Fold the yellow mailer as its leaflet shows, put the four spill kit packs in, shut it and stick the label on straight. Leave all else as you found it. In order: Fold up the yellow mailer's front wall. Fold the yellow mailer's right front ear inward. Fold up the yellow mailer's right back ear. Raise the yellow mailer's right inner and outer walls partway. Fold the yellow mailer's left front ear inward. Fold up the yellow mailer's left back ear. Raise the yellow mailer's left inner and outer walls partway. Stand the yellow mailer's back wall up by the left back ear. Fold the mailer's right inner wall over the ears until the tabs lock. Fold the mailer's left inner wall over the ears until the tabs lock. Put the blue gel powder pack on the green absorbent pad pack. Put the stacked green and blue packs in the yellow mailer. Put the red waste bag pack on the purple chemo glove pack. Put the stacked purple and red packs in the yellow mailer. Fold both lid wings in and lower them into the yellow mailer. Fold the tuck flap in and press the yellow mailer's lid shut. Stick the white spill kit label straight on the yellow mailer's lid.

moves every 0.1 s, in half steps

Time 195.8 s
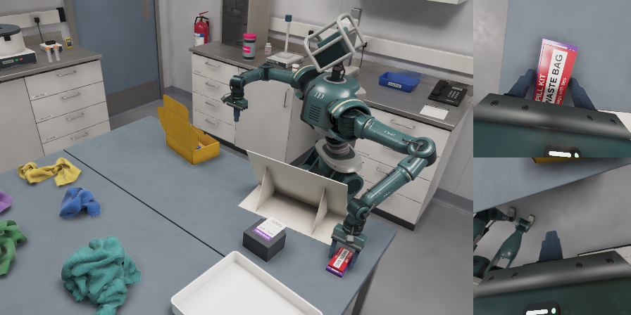C532 R507727698500600500425500566000e547679762 L605763490487598482420500559067e667666528

hold
L500500500500500500497
hold
L500500500500500500497
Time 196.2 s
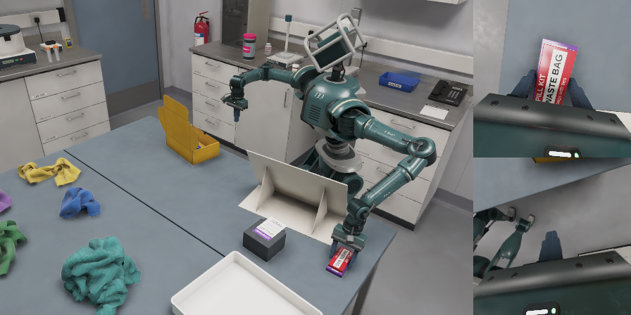C532 R507727698500600500425500566000e547679762 L605763490487597482420500559061e667666528

hold
L500500500500500500497
hold
L500500500500500500497
hold
L500500500500500500497
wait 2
L486458484
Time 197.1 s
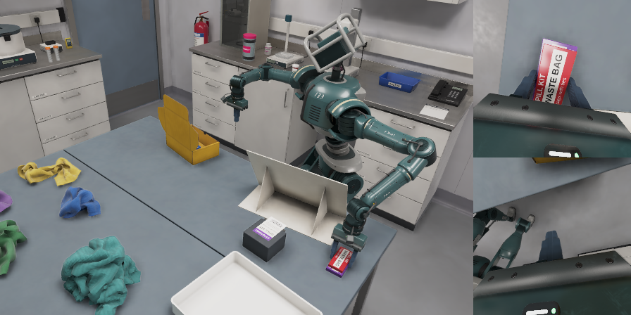C532 R507727698500600500425500566000e547679762 L605763490487597482420500559059e667666528

L468418469
L450408469e489502492
L437416473e476512483
L424424478500506500500
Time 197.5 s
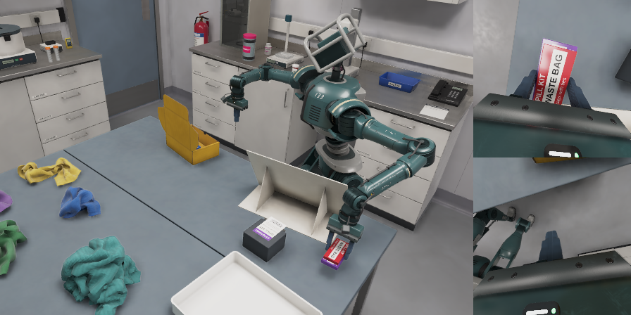C532 R507727698500600500425500566000e547679762 L595745484487598482420500560059e665666527

L418430483500512500500
L410436492500518500500
L407442501500522500500
L405450515500524500500
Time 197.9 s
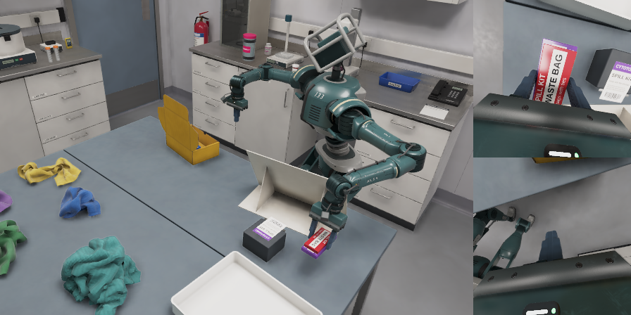C532 R507727698500600500425500566000e547679762 L576731482485598484428500569059e653668520

L405458529500524502500
L407468544500524502500
L408476552500522500500
L407480558500524500500
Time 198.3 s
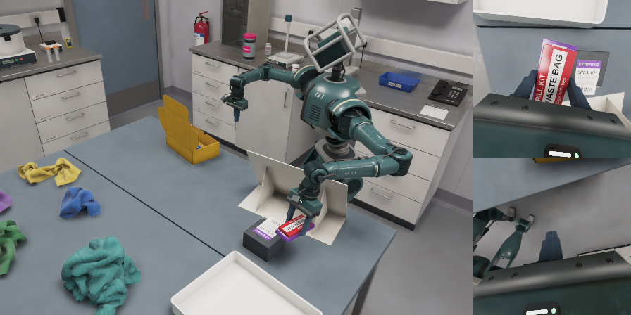C532 R507727698500600500425500566000e547679762 L558724489482598487440500580059e638669515

L409482558500524500500
L411480561500524500500
L411480561500522502500
L411482559500522502500
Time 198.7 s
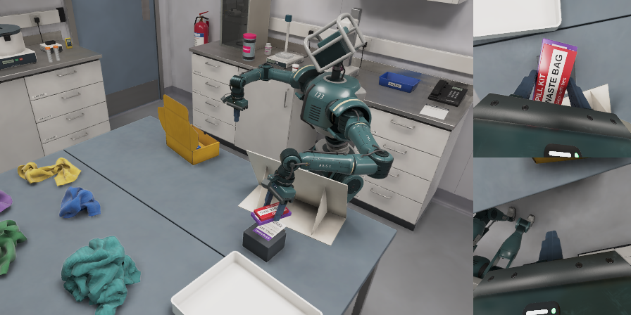C532 R507727698500600500425500566000e547679762 L538720502480598490455500589059e622670513

L411482561500524500500
L412482567500524500500e414496508
L418486572500524502500e419494513
L425488577500524502500e425496516
